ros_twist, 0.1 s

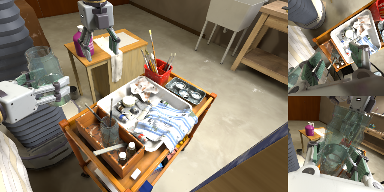R 608 99 1029, -46 84 -28, 88 48 0, 70. L 575 276 1051, 1 0 -100, 14 99 0, 82. Camera 1013 43 1338, -48 52 -71, 67 74 9

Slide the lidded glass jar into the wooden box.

right_twist: {linear: {x: 0.000, y: 0.000, z: 0.000}, angular: {x: 0.00, y: 0.00, z: 0.00}}
right_gripper: {position: 0.061}
left_twist: {linear: {x: 0.025, y: -0.195, z: 0.176}, angular: {x: -0.02, y: -0.03, z: -1.03}}
left_gripper: {position: 0.082}
